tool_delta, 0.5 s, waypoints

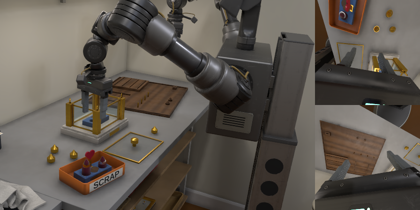R 95 340 1653, 0 100 0, 22 0 -97, 110. L -171 466 1140, 0 100 1, -84 -1 55, 65. Base. Camera 1423, 3 35 94, 100 -8 0

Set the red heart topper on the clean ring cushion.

R500499500 L607413541501501511500 B500500500
